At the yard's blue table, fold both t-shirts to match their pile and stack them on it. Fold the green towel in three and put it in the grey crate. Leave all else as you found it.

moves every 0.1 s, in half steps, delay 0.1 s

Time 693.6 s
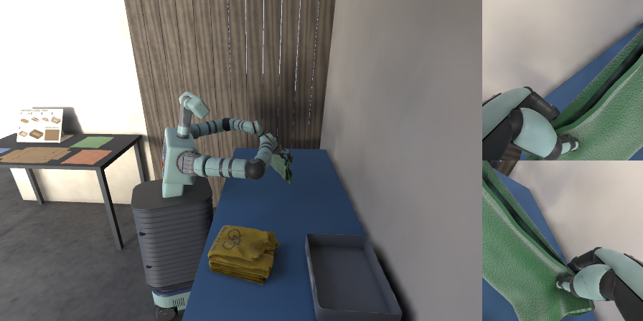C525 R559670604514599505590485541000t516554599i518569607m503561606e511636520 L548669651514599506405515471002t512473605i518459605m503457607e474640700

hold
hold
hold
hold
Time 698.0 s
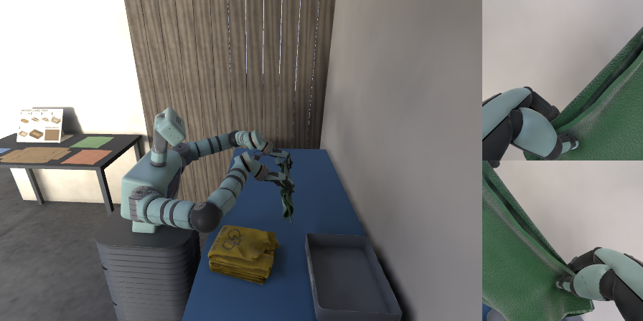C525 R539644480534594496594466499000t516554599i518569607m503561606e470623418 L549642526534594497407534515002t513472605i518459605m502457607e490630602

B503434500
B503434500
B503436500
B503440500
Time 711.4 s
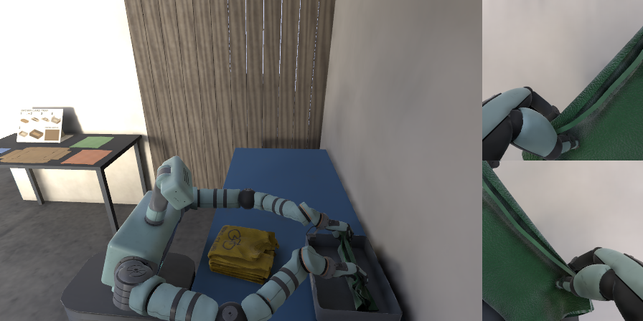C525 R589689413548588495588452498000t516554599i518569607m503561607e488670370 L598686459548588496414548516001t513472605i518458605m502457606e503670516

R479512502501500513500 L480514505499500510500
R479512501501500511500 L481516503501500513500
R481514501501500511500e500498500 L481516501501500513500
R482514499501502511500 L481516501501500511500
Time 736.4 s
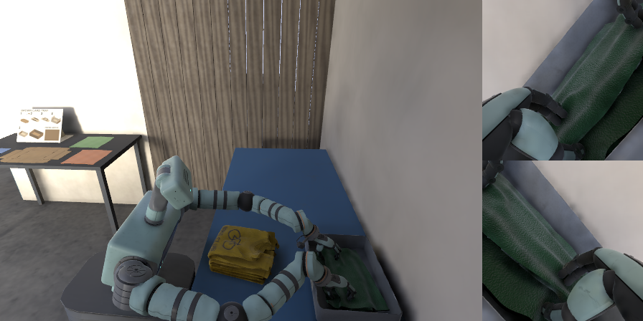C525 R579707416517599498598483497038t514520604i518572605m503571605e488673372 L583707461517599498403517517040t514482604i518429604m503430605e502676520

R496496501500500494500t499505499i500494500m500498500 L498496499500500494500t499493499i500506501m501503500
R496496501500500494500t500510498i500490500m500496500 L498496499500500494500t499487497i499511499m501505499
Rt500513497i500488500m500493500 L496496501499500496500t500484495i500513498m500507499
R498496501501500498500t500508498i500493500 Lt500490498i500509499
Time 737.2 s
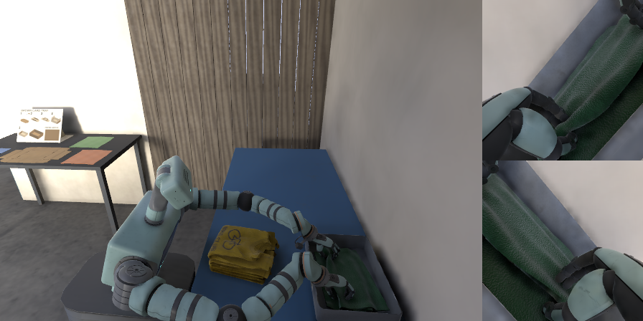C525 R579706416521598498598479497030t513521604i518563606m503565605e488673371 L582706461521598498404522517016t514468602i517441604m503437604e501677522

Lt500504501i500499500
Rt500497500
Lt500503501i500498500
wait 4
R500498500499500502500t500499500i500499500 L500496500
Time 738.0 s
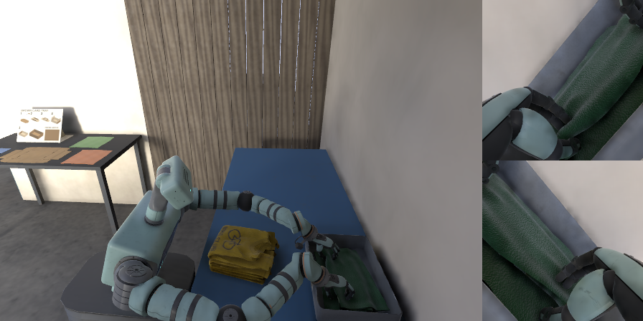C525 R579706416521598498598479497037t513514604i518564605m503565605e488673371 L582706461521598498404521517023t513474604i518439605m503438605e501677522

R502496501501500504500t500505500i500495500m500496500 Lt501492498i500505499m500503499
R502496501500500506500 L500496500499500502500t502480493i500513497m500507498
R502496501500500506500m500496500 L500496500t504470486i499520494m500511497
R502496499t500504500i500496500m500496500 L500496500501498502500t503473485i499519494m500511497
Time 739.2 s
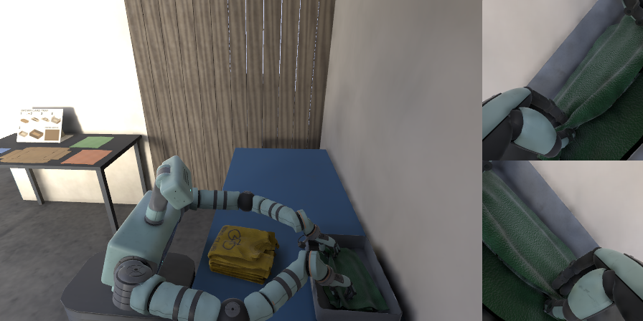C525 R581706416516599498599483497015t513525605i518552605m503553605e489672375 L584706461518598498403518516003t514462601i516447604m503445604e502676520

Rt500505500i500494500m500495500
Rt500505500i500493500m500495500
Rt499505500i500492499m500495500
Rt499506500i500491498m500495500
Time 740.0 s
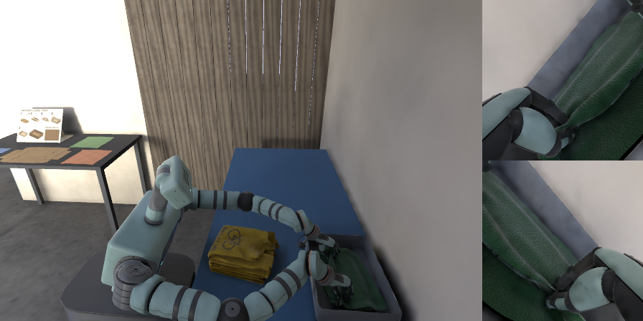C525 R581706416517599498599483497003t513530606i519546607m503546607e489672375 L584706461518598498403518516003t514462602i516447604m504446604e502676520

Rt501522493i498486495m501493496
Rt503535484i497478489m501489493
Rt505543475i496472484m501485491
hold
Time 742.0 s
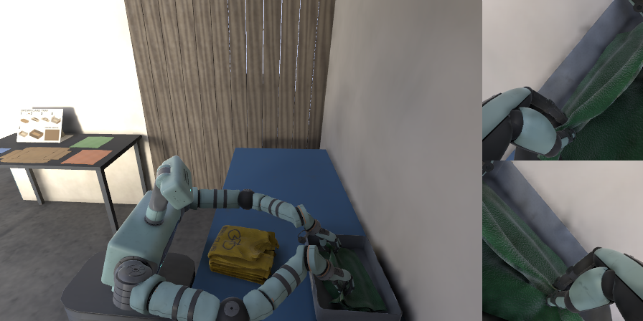C525 R581699415520598498598480497000t514532606i518544606m503544606e489670373 L584699460521598498404521517003t514462602i516447604m504446604e502673520

R498496499
hold
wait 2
Rt499513494i497478488
Rt496493498
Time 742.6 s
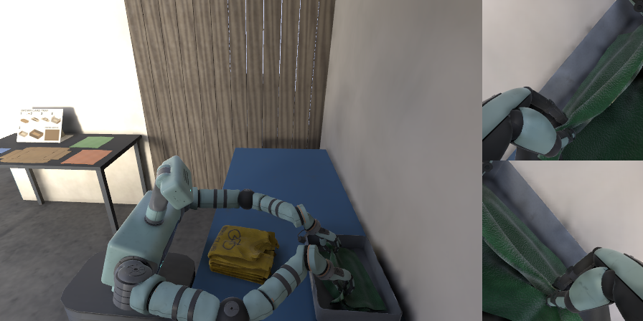C525 R581699415520598498598480497000t514532606i518544606m503544606e489669373 L584699460521598498404521517003t514462602i516447604m504446604e502673520

hold
hold
Ri498487492
hold
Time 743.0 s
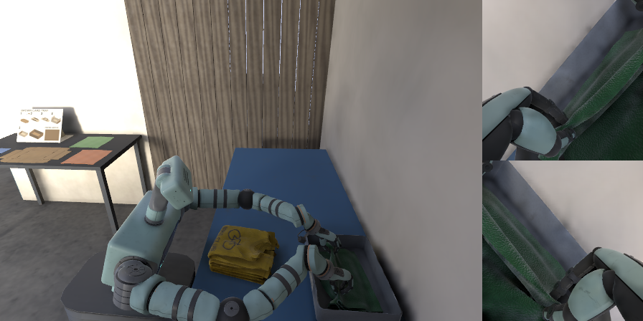C525 R581699415520598498598480497002t510518605i516531600m504533600e489669373 L584699460521598498404521517003t514462602i516447604m504446604e502673520

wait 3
Ri501508503m499513505
hold
Ri501509503
Ri501510503m500505502
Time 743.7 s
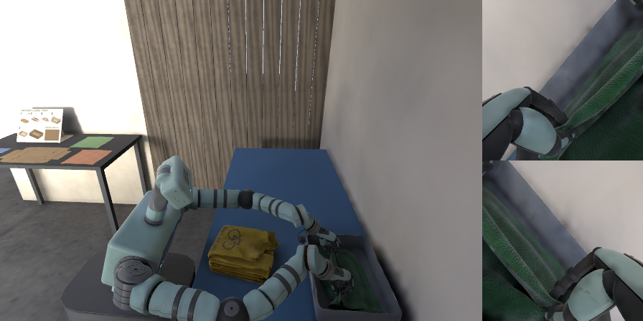C525 R581699415520598498598480497005t509520604i517535602m504541603e489669373 L584699460521598498404521517003t514462602i516447604m504446604e502673520

hold
hold
Rt500501500
hold
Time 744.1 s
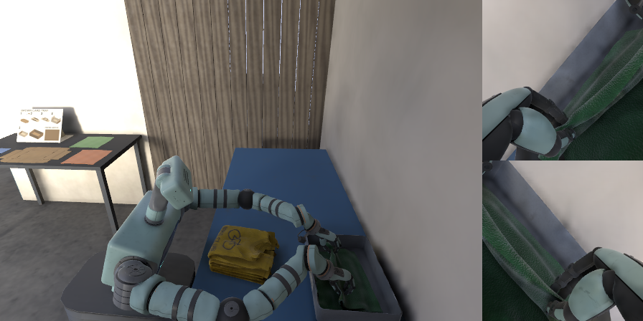C525 R581699415520598498598480497008t510524604i518544605m504545605e489669373 L584699460521598498404521517003t514462602i516447604m504446604e502673520

hold
Rt501512499i499495496m500493494
hold
Ri499494496
hold
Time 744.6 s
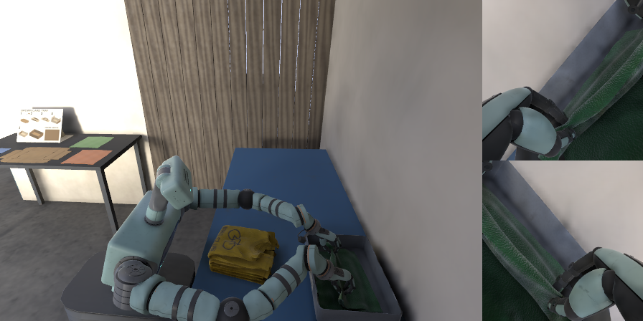C525 R581699415520598498598480497002t510529604i517543603m503543602e489669373 L584699460521598498404521517003t514462602i516447604m504446604e502673520

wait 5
R494496500 L494494500
R491494502e500496500 L491494502
R489494501e501494498 L489494501
R487492501 L487494501
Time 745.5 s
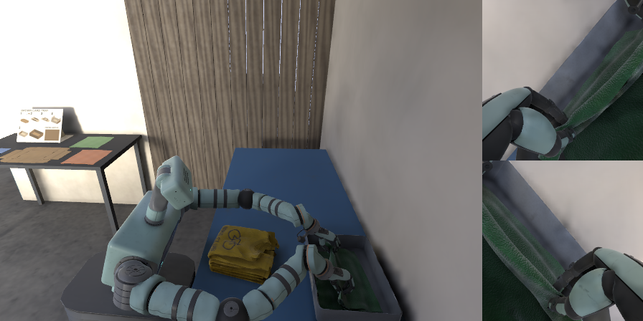C525 R581699415520598498598480497001t510529605i517543603m503543602e489669373 L584699461521598498404521516003t514462602i516447604m504446604e502673521

R487492501 L485494502
R487492503 L485494502
R487494501 L487494503
R487494501 L485494500
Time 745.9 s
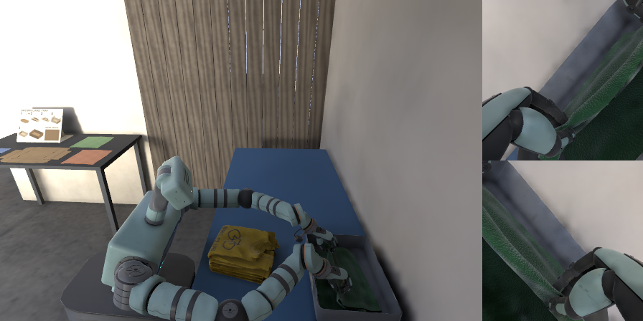C525 R579698416520598498598480497001t510529605i517543603m503543602e488668371 L581698461521598498404521517003t514462602i516447604m504446604e502674523

R487494501 L485494500
R487492503 L485494500
R487492501 L485494502
R487494501 L487494503
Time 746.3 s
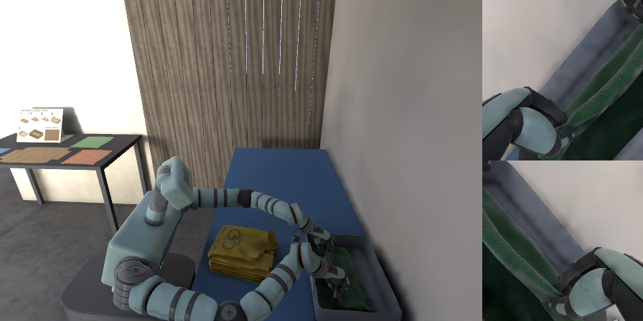C525 R576697416520598498598480497001t510529605i517543603m503543602e488668369 L578698461521598497404521517003t514462602i516447604m504446604e502674524

R489494501 L489494501
R492494500 L492494500e501494498
L496496501
hold
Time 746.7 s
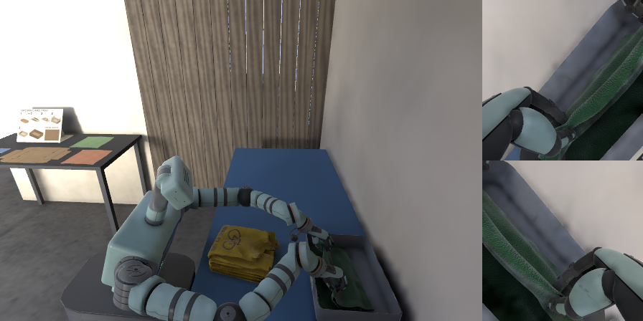C525 R575697416520598498598480497001t510529605i517543603m503543602e487668368 L577697461521598498404521517003t514462602i516447604m504446604e501673526

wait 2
R496496501 L496496501
R491496502 L494496500501500502500
R489496501499500502500
R490496499 L496496499499500502500
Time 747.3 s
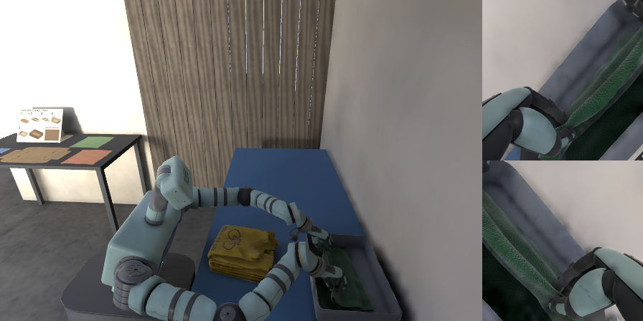C525 R574697416520598498598480497001t510529605i517543603m503543602e487668368 L577697461520598498403520517003t514462602i516447604m504446604e501673526

R487496501501500502500 L496498501499500502500
R487498501501500504500 L494498500501500502500
R490496499 L494496500501500502500
R492496500 L496496501499500502500
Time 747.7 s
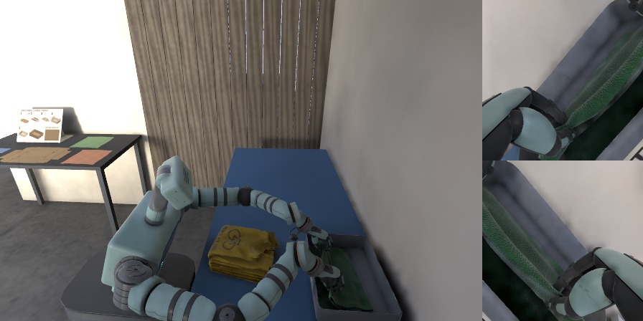C525 R572697416518598498598482497001t510529605i517543603m503543602e487668367 L576697461518598498403518517003t514462602i516447604m504446604e502673526

Li500520491
hold
Lt504473484
hold
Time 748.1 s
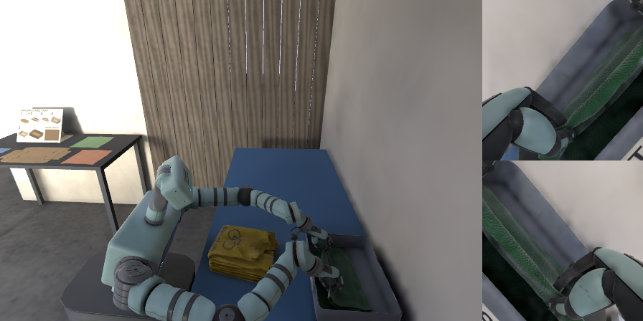C525 R572697416517598498598483497001t510529605i517543603m503543602e487667366 L576697461518598498403518517003t513462602i513448604m503446604e502673526

Rt500496499i501508502m501508503
Rt498483499i500512502m501512502
Ri500514503m501513503
Rt498486500i500514502m500513502
Ri500515501m500513501 Li503521491
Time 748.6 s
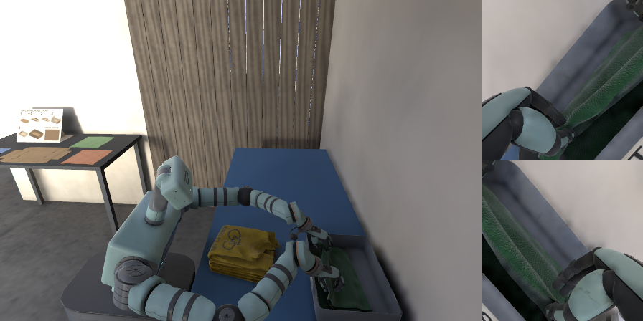C525 R572697416517598498598483497022t508518604i517553605m504553604e487667366 L576697461518598498403518517002t513462602i514447604m503446604e502673526

Ri500514500m500513500
Ri500512500m500513500
Lm500511496
hold
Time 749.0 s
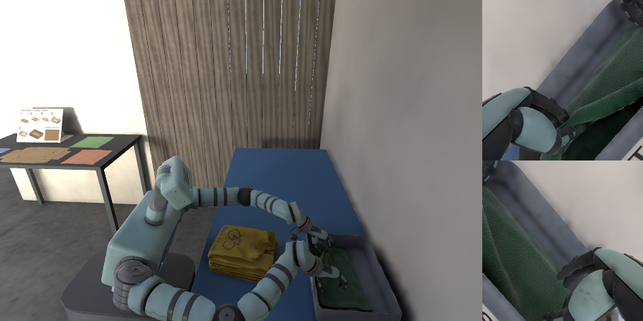C525 R572697416517598498598483497045t508512604i517570606m504568605e487667366 L576697461518598498403518517002t516461602i520447604m504446604e502673526

Lt501473483
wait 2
Lt495505500i498489501m500487501
Lt492523502i498484501
Lt492523502i498484501m500487501
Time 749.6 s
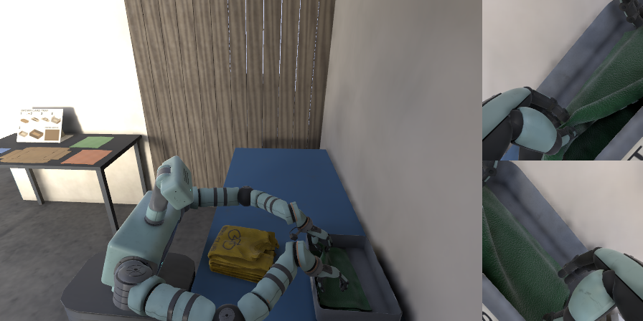C525 R572697416517598498598483497049t508512604i518573606m503573606e487667366 L576697461518598498403518517002t517462602i520447604m503447605e502673526

Lt494522502i499486500m500488500
hold
hold
hold
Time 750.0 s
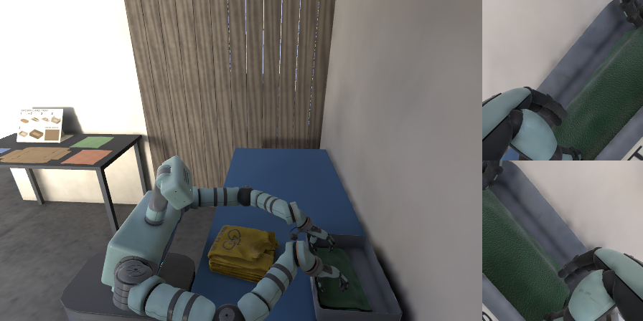C525 R572697416517598498598483497049t508512604i518573606m503573606e487667366 L576697461518598498403518517044t508486604i518428605m503429606e502673526

hold
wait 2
R498490499 L498490499
R498482499 L498482499
R498474501 L496474501
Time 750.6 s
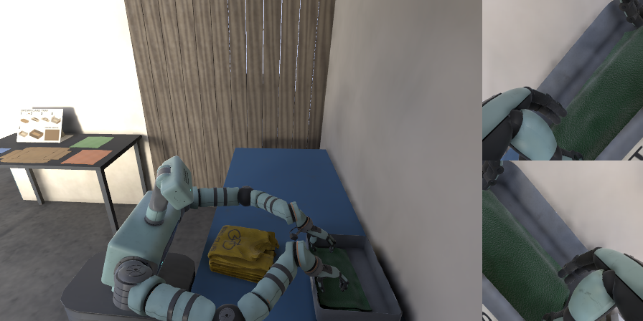C525 R572697416517598498598483497049t508512604i518573606m503573606e487667367 L576697461518598498403518517048t508488604i518427605m503427605e502672525

R496468501 L496468501
R496462499499500502500 L498462501499500502500
R498460499501500504500 L498460501501500504500
R496456499502500509500 L496456501502500507500
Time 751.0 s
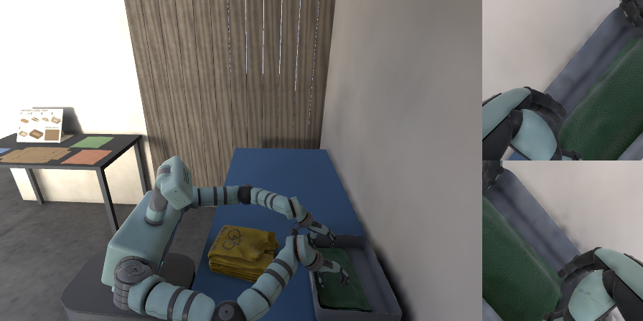C525 R572690416517599498599483497049t508512604i518573606m503573606e487664367 L576691462517599498403517517048t508488604i518427605m503427605e502669525

R494454498501500511500 L494452500501500511500
R492450498501500511500 L491450502501500513500
R490448497501500511500 L491446502501500511500
R488444497501500511500 L489442503501500511500
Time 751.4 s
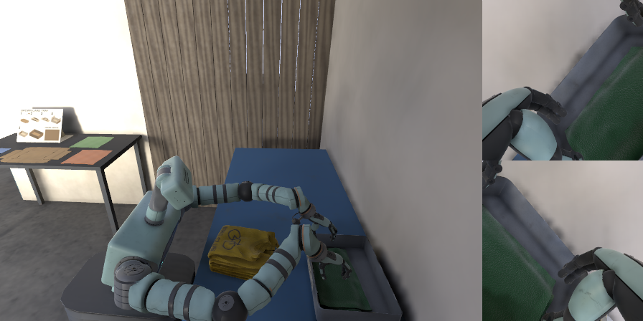C525 R571681416509600499600491497049t508512604i518573606m503573606e488658370 L575681462509600499402509517048t508488604i518427605m503427605e503663521

R486442496501500511500 L487442503501500511500
R488452497500500508500 L489450501502500509500
R490466497500500506500 L491464502500500506500
R494482498 L495480503
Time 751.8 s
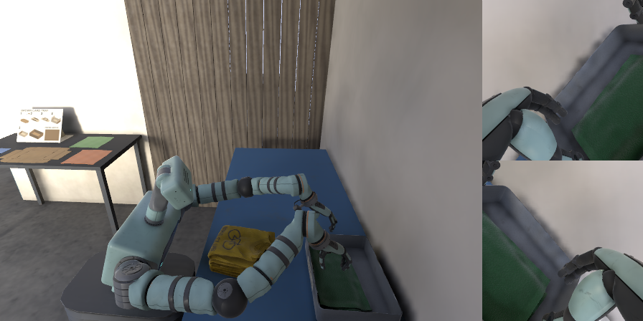C525 R569670415501600500600499497049t508512604i518573606m503573606e488651374 L573670462501600500402501517048t508488604i518427605m503427605e502655517

hold
hold
hold
R496494501 L496494501
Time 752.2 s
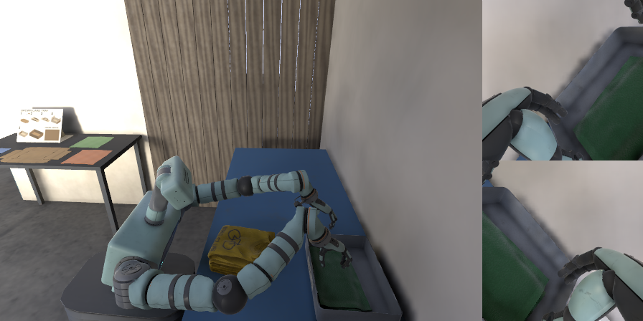C525 R568668415500600501600500497049t508512604i518573606m503573606e488650375 L573668462500600500401500517048t508488604i518427605m503427605e502653516

R494480500e499490512 L494480500e496490491
R492460500499500498500e493476519 L491460502501498498500e488474484
R490444499e488464528 L489444501e482460476
R490440499e489460534 L490440499501500498500e479454469
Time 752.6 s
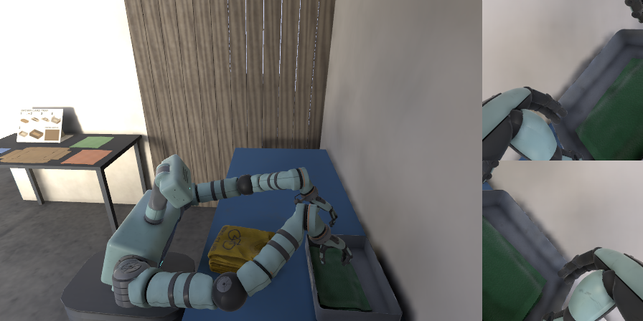C525 R568664415501600500600499497049t508512604i518573606m503573606e487647376 L573664462501600500401501517048t508488604i518427605m503427605e501650515

R496452501e490464537 L494452498e481458470
R500466500e491468533 L500466500e483464472
R502470501e490470530 L501470502e483466472
R500470500e489468532 L500468500e481464472
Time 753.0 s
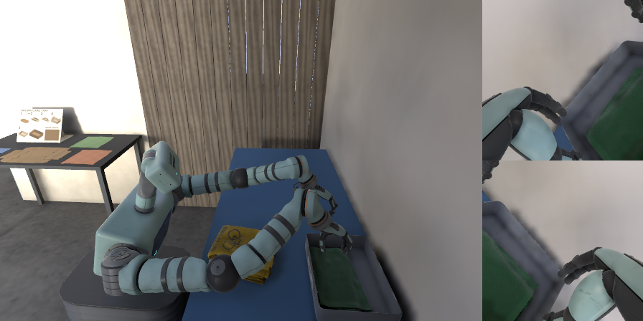C525 R567652415501600500600499497049t508512604i518573606m503573606e484638382 L572652462501600500401501517048t508488604i518427605m503427605e497640510

R498470499500500500500e488468536 L498472499e480464468
R498482499e488472538 L498482501499500502500e480466468
R498500501499500502500e495490528 L498498501e488486474
Re500502516 L498506499
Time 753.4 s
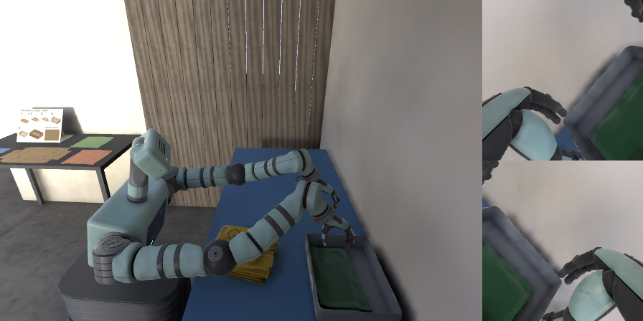C525 R568647415500600500600500497049t508512604i518573606m503573606e481631388 L572647462500600500401500517048t508488604i518427605m503427605e492632505

hold
L500494500
R494492498
R488490499t505494500i500500499 L487490503t505506500i500501500m500501500
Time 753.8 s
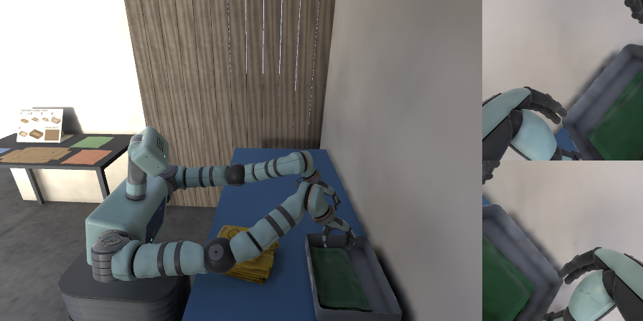C525 R569648415499600500600501497049t508512604i518573606m503573606e481632389 L574649462500600500401500517048t508488604i518427605m503427605e492633503

R474488497t505488500i500506499m500506499 L473488509t505511500i500496500m500495500
R458488493t504483501i500512500m500511500 L460488516t504516500i500490500m500490500
R441486490t502482499i500513500m500516500 L445484520t502518499i500485499m500485500
R429482487 L433480525t501514499i500488499m500487500
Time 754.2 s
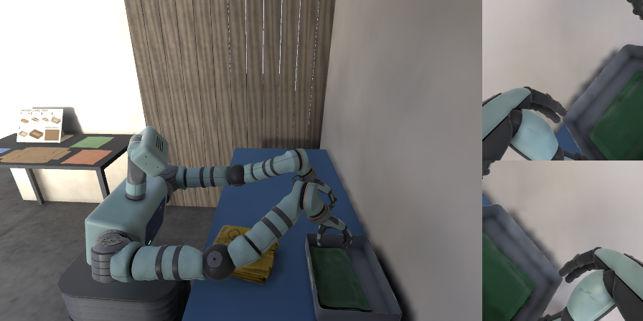C525 R566647414500600500600500497059t512505604i518576605m503576605e481635384 L570647463500600500401500517056t512494605i518425605m503425606e493636509

R423480485i500505499 L426478529
R421478485500498500500 L426480529
R423478485 L428480528
R425480486 L428478528
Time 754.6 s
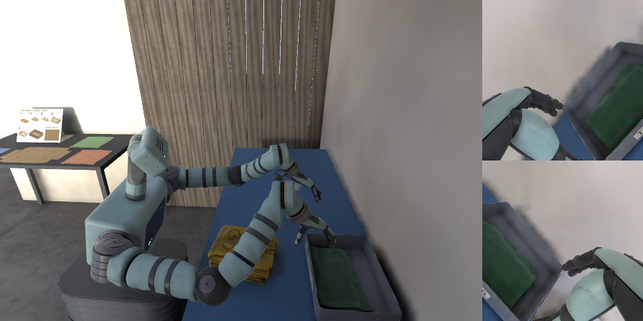C525 R551644412501600500600499497081t513490603i518587605m503590605e478640370 L556644469501600500401501517080t513510603i518411604m503411606e493643521

R425480486 L428480528
R423480485 L428478528
R423480485 L428478528
R427480486 L431480527
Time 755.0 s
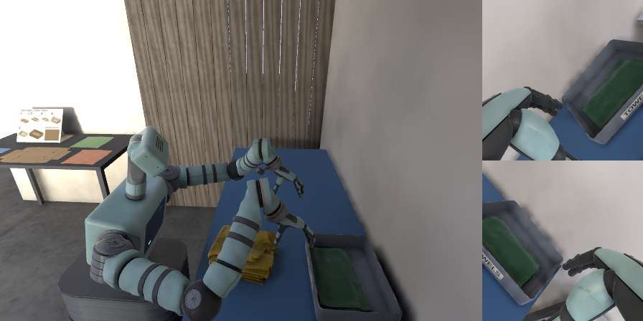C525 R535640409501600500600499498081t513489603i518589604m503590605e472638359 L541640475501600500401501517080t513510603i518411604m503410606e490641533

R442482491 L445484520
R462486494 L463488515e490490520
R482492497 L481492507
hold
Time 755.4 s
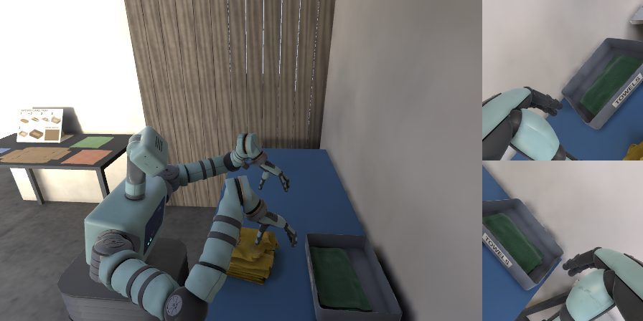C525 R520637406501600500600499498081t513489603i518589604m503590605e466633351 L528637481501600500401501517080t513510603i518411604m503410606e487636543

L498498499500500500500
hold
hold
L496494501
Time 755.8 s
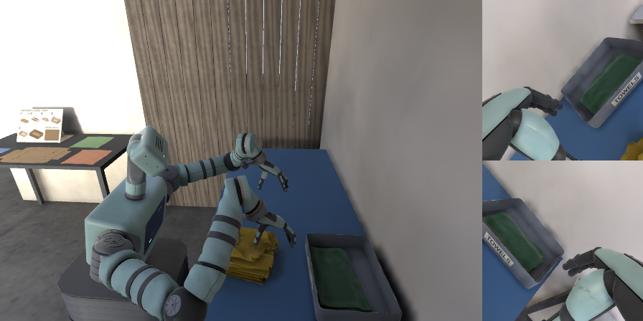C525 R520637406500600500600500498081t513489603i518589604m503590605e466632351 L527637481501600500401501516080t513510603i518411604m503410606e486636543

hold
hold
L498494499
hold
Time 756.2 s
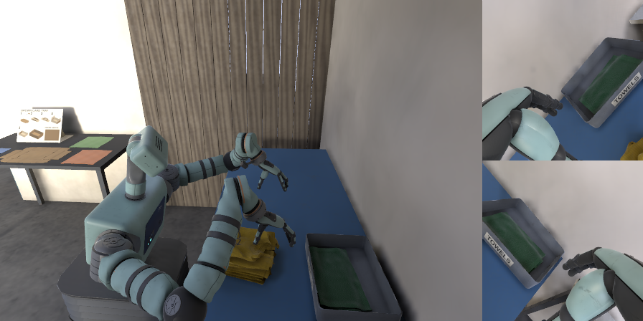C525 R520637406500600500600500498081t513489603i518589604m503590605e466632351 L527637481501600500401501517080t513510603i518411604m503410606e486636543

hold
hold
hold
hold
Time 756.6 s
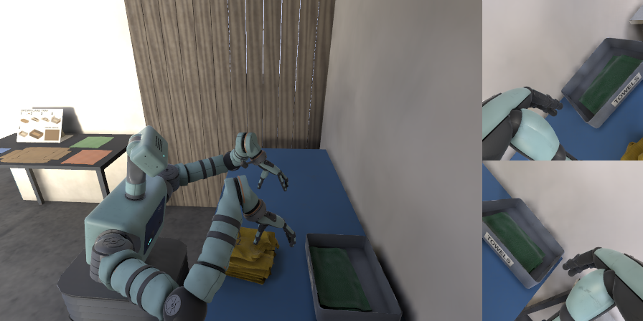C525 R520637406500600500600500498081t513489603i518589604m503590605e466632351 L527636481501600500401501517080t513510603i518411604m503410606e486636543

hold
hold
hold
hold
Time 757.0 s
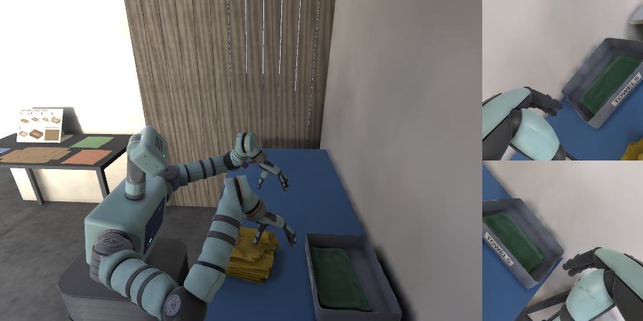C525 R520637406500600500600500498081t513489603i518589604m503590605e466632351 L527636481501600500401501517080t513510603i518411604m503410606e486636543

done
